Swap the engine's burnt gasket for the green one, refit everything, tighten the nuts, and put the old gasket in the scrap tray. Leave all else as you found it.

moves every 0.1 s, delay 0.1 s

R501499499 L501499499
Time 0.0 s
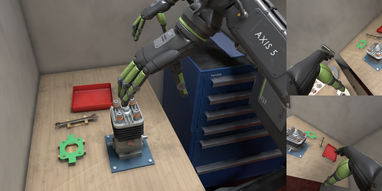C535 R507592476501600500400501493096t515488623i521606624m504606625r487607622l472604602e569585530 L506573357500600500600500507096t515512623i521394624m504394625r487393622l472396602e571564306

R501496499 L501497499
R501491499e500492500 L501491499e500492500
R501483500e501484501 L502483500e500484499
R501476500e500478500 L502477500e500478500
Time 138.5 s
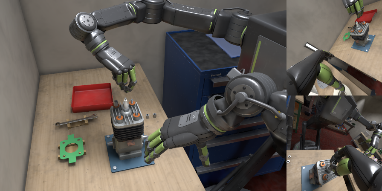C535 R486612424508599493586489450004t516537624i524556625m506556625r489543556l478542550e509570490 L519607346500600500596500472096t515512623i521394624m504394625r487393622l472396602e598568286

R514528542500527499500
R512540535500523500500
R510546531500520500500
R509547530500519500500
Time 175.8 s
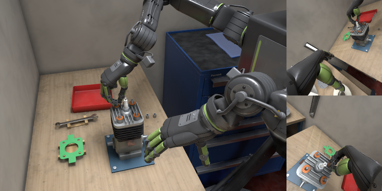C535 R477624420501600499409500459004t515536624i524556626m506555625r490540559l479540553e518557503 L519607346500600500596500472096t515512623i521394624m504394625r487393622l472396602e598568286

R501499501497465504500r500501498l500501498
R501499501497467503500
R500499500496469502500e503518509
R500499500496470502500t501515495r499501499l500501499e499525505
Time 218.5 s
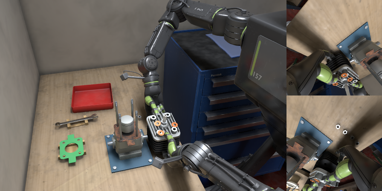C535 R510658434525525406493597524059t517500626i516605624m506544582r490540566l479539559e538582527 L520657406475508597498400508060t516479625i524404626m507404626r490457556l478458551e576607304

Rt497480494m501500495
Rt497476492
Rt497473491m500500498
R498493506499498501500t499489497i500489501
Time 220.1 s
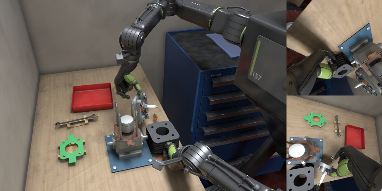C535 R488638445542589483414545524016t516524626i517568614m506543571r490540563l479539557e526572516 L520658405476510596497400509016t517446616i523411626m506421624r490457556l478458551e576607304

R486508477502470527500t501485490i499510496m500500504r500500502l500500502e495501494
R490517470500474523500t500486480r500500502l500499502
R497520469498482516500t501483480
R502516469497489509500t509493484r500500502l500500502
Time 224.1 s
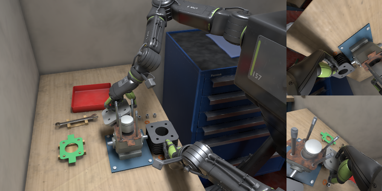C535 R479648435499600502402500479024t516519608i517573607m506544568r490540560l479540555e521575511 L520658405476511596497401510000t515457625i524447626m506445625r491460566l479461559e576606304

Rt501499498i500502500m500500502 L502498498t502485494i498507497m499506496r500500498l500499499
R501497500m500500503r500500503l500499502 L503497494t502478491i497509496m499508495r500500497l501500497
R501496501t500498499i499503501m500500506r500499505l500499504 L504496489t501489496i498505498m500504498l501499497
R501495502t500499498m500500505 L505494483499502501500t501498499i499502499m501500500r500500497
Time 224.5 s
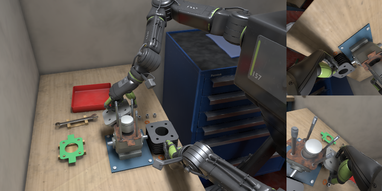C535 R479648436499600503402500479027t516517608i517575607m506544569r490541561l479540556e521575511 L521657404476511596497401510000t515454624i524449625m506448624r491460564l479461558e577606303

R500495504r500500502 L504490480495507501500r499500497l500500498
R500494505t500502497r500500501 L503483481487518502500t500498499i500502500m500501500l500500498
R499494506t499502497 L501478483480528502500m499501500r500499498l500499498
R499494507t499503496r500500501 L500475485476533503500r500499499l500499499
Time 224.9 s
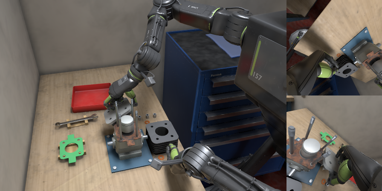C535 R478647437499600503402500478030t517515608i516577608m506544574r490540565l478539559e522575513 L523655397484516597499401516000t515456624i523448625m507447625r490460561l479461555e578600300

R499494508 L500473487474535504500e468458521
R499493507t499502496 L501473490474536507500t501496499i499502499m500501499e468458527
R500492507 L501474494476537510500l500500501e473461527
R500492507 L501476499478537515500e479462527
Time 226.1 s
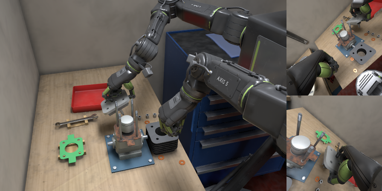C535 R477643444499600503402500478027t516518607i516577607m506544574r490540566l478539559e527575518 L525626389520598504598480500000t515456624i524448626m506447625r490459560l478460555e563559314

Rt499499496 L503490500499517512500
L502495500500508506500
hold
hold
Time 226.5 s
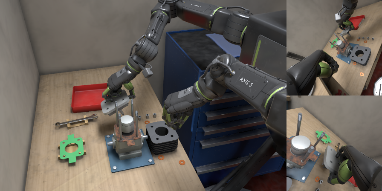C535 R476643444499600503402500478027t516518607i516577607m506544574r490540566l478539559e527575518 L525622389500600499596500472000t515456624i524448626m506447625r490459560l478460555e567558309

Ri500499501
Rt498493504i499508512
R502496500t498486515i499516519
R501495501t496483517i500512516
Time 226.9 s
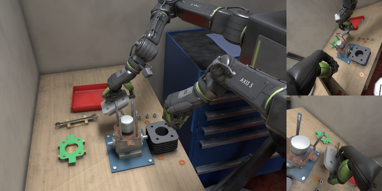C535 R476643444499600503402500479029t516516607i516578610m506544574r490540566l478539559e527575518 L525622389500600500596500472000t515456624i524448626m506447625r490459560l478460555e567558309

R501496502t498490512
R501495502500501500500t497500504i500499501
R502494502499501500500t501505501
R502494503t503506499
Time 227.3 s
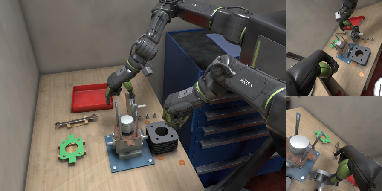C535 R476642445499600503402500479053t513498624i516590626m506544574r490540566l478539559e528575519 L525622389500600500596500472000t515456624i524448626m506447625r490459560l478460555e567559309

R501495503500501500500t504503499 Lt500497499i500502499
R501495503500501500500t503502499
R501495502i500500499
R502495502500501500500 Lt501497499
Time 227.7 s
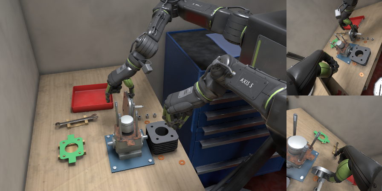C535 R476640446499600501402499480047t518505624i515591626m506544574r490540566l478539559e530575521 L525622389500600500596500472000t515456624i524448625m506447625r490459560l478460555e567559309

R502495503499501500500t499500500
R502495503
R502494503t499499500
R502494502500501499500
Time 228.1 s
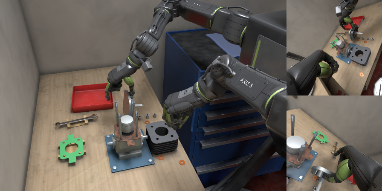C535 R476639447498600500402499481047t518505624i515590625m506544574r490540566l478539559e531575522 L525622389500600500596500472000t515456624i524448625m506447625r490459560l478460555e567559309

R501495502t499500500
R501495502499501500500
R501495503
R502495503
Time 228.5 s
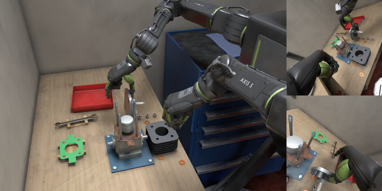C535 R476638449499600499402499483048t517503624i515590625m506544574r490540566l478539559e533575523 L525622389500600500596500472000t515456624i524448625m506447625r490459560l478460555e567559309

R502495501
R501496500
R501497500t499500500
hold
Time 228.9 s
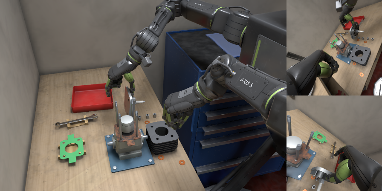C535 R476637450499600499402499483049t517503624i515590625m506544574r490540566l478539559e534575524 L525622389500600500596500472000t515456624i524448625m506447625r490459560l478460555e567559309

hold
hold
hold
Ri505490501
hold
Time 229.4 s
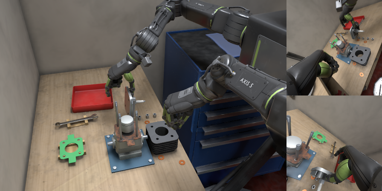C535 R476637450499600499402499483049t517503624i515590625m506544574r490540566l478539559e534575524 L525622389500600500596500472000t515456624i524448625m506447625r490459560l478460555e567559309

Ri505488500
Ri504488499
Ri503488499
Ri502488498
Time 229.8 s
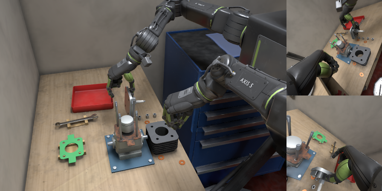C535 R476637450499600499402499483041t517503624i522575625m506544574r490540566l478539559e534575524 L525622389500600500596500472000t515456624i524448625m506447625r490459560l478460555e567559309

Ri500488497
Ri499489497
Ri499489496
Ri499489496
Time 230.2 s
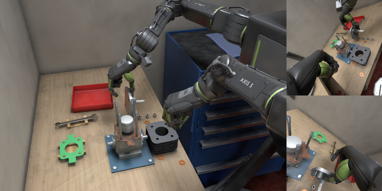C535 R476637450499600499402499483034t517503624i522560622m506544574r490540566l478539559e534575524 L525622389500600500596500472000t515456624i524448625m506447625r490459560l478460555e567559309

Ri499490495
Ri499490495
R502497500500501499500i499490494
R503497502500504498500i499491494
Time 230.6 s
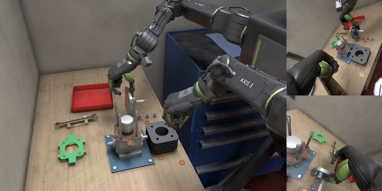C535 R476637450499600499401499483027t517503624i521547616m506544574r490540566l478539559e534575524 L525622389500600500596500472000t515456624i524448625m506447625r490459560l478460555e567559309

R505496505499508497500i499491493
R509496510499514495500i499491493
R513496515499519493500i499493493
R514495518499522492500t500499500i499495495
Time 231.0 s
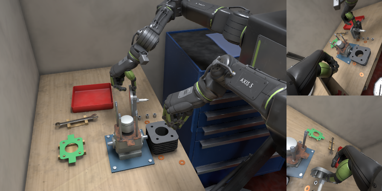C535 R479637453505600497400505499021t517504624i520536608m506544574r490540566l478539559e534575525 L525622389500600500596500472000t515456624i524448625m506447625r490459560l478460555e567559309

R514495519498523492500i499497496
R515495519498524491500i500498496
R515496519498524491500
R515496517497523490500i500499497
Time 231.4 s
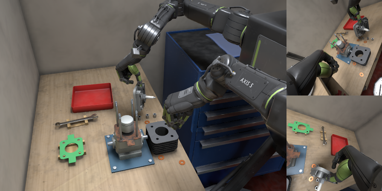C535 R485635461514599491406516529019t517504625i519532603m506544574r490540566l478539559e537576527 L525622389500600500596500472000t515456624i524448625m506447625r490459560l478460555e567559309

R515497514495523490500i500500497
R514498509493521489500t500499500i500500497
R513500504490520488500i500500497
R513501501488520489500i500499497
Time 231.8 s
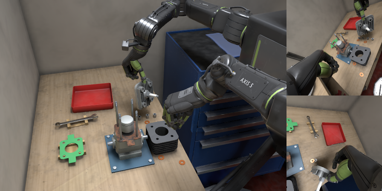C535 R491635467523595477425532557016t517506625i519531598m506544574r490540566l478539559e540576529 L525622389500600500596500472000t515456624i524448625m506447625r490459560l478460555e567559308

R513502500488519489500t500498500i500499496
R514502500488519489500
R514501500487519489500i500500497
R514501500487519489500i500500497
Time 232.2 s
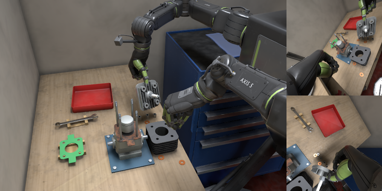C535 R496636466528584453452555568014t517508625i519530594m506544574r490540566l478539559e545578531 L525622389500600500596500472000t515456624i524448625m506447625r490459560l478460555e568559308

R514502499487519489500i500500497
R514503496488516490500t500497500i500500497
R513502492490513492500i500500497
R511502485492508494500i500500497
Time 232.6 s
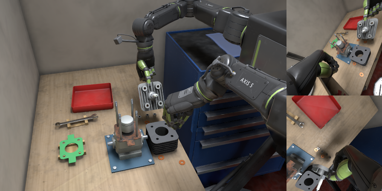C535 R502638465523567429484574565011t517511625i519530590m506544574r490540566l478539559e551580534 L525622389500600500596500472000t515456624i524448625m506447625r490459560l478460555e568559308

R509503479494504496500i500500497
R508503476495501498500i500500497
R508502475495500499500t499496500i500501497
R508502475496500499500i500501497
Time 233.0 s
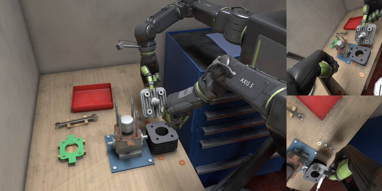C535 R506639455523559423491580559009t518513625i519530586m506544574r490540566l478539559e550579534 L525622389500600500596500472000t515456624i524448625m506447625r490459560l478460555e568559308

R508502475496500499500i500501497
R508502475495500499500i500501497
R507502475495500499500i500501497
R507502476496500499500t500496500i500501497e486495492 Le499500502
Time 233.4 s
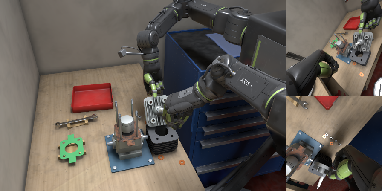C535 R509641444523554419493584554007t518515625i519531582m506544574r490540566l478539559e544579531 L525622389500600500596500472000t515456624i524448625m506447625r490459560l478460555e567559308

R507502478497500500500i501501497
R504500484497500500500i501501497
R504500490i500501497
hold
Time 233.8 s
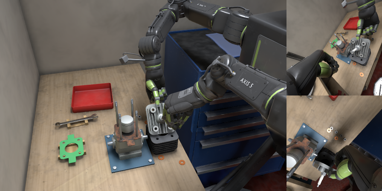C535 R511642435524551417494586551006t518517625i520533578m506544574r490540566l478539559e538577527 L525622389500600500596500472000t515456624i524448625m506447625r490459560l478460555e567558309

R502498499t499496500
hold
hold
R502497498500499499500
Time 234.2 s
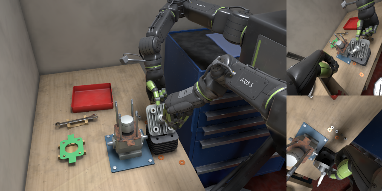C535 R511642435524551417494586551006t518518625i519533577m506544574r490540566l478539559e537577527 L525622389500600500596500472000t515456624i524448625m506447625r490459560l478460555e567558309

R502496496
R502496493500499499500t499497500
R503497491
R504499490
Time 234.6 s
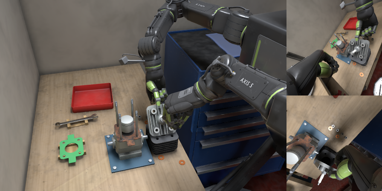C535 R512642433526551418494586551004t518519624i519533577m506544574r490540566l478539559e536577526 L525622389500600500596500472000t515456624i524448625m506447625r490459560l478460555e567558309

R504501491t500496501
R503505495
R502507500t500498500
R500508504t500499500
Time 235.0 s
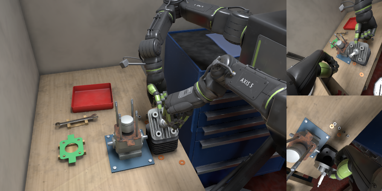C535 R512643430526550418495586551007t518517625i519533577m506544574r490540566l478539559e533577524 L525622389500600500596500472000t515456624i524448625m506447625r490459560l478460555e567558309

R500511505
R501512505
R502512505
R501511505501499500500
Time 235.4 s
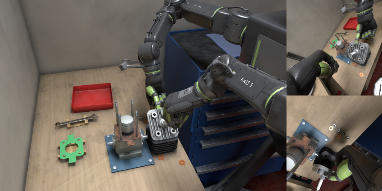C535 R511647433526549417495587550014t517509625i519533577m506544574r490540566l478539559e534578525 L525622389500600500596500472000t515456624i524448625m506447625r490459560l478460555e567559309

R501511504501499500500t500506500
R502511504500500500500
R502512504500500500500
R502512503500500500500t501509500
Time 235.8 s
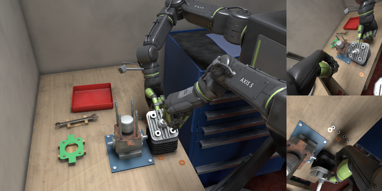C535 R511651436527547416496588548019t517504625i519533577m506544574r490540566l478539559e536579526 L525622389500600500596500472000t515456624i524448625m506447625r490459560l478460555e568559308

R501511503t501511500
R500510504501500500500t501508500
R500509505501500500500
R501508504501500500500
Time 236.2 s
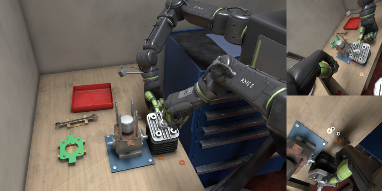C535 R510656437527545415496589546026t515498624i519533577m506544574r490540566l478539559e536580526 L525622389500600500596500472000t515456624i524448625m506447625r490459560l478460555e568559308

R501506503
hold
Rt501509501
hold
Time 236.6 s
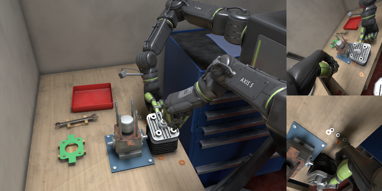C535 R510658438527544414496589545029t515495624i519533577m506544574r490540566l478539559e536581526 L525622389500600500596500472000t515456624i524448625m506447625r490459560l478460555e567559308

hold
hold
L500500505502506502500t501499500i499501500m501500500r500500501
Rt501506501 L499502512504513504500t500508501i500493501m501492501r500500502l500500502
